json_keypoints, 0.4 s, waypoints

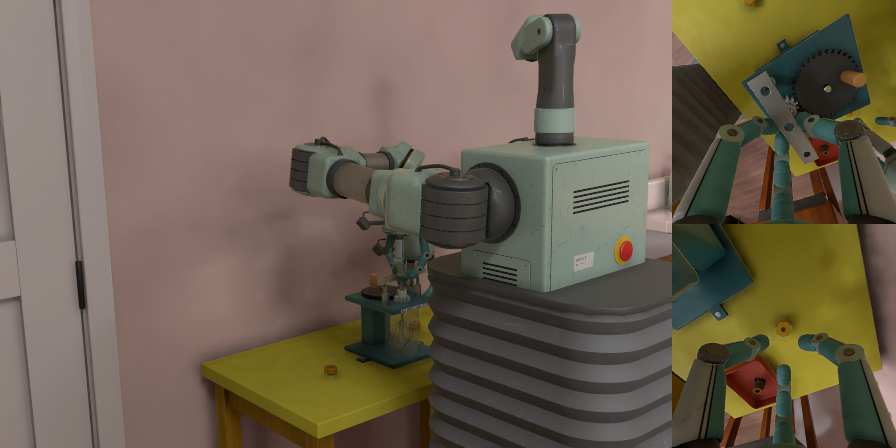R 594 -239 85, 0 0 -100, 52 -85 0, 39, tips 0 -28 146, 24 14 147, -23 13 146. L 466 -84 188, 0 0 -100, 100 -1 0, 17, tips 0 24 147, 10 -9 145, -10 -9 144. Base. Camera -829 1146 661, 76 -62 -20, -63 -77 -3
{"right": {"points": [594.1, -238.7, 205.2, 578.8, -213.6, 85.2, 609.3, -263.6, 85.1], "thumb": [0.0, -27.8, 146.5], "index": [23.6, 13.5, 146.6], "middle": [-23.4, 13.4, 146.4]}, "left": {"points": [465.4, -84.1, 307.8, 484.3, -84.3, 187.9, 447.5, -84.0, 187.7], "thumb": [0.0, 23.5, 146.6], "index": [9.6, -8.6, 144.6], "middle": [-9.5, -8.6, 144.4]}, "base": [0.0, 0.0, 0.000]}

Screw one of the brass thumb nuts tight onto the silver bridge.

{"right": {"points": [594.1, -238.1, 205.0, 578.7, -212.9, 85.0, 609.4, -263.2, 85.0], "thumb": [0.0, -27.3, 146.4], "index": [23.3, 14.1, 146.5], "middle": [-24.2, 13.4, 145.8]}, "left": {"points": [465.6, -83.0, 301.4, 478.3, -83.2, 181.6, 456.0, -83.0, 181.3], "thumb": [0.0, 13.8, 142.8], "index": [4.6, -3.0, 141.3], "middle": [-4.6, -2.8, 141.2]}, "base": [-0.2, 0.2, 0.000]}
